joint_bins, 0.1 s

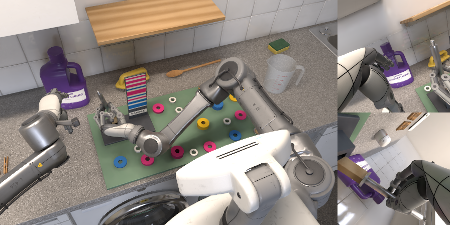R joints 87 27 -115 102 -33 -71 29, 666 105 198, 98 -2 21, 7 98 -21, 10, tips 16 38 134, 26 65 135, 7 64 135, -11 47 60. L joints 51 77 -53 129 33 -52 82, 652 237 245, 32 -28 -91, -94 5 -34, 104, tips 9 10 133, 25 -112 135, 6 -113 135, -11 -113 131. Torso joints 792. Camera -78 221 1054, 57 -28 -77, -41 -91 3

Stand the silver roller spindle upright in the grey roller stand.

128 127 128 128 128 127 127 0 128 128 128 128 128 128 128 128 128 128 128 128 128 128 128 128 128 128 128 255 128 128 128 128 128 128 128 128 128 128 128 128 128
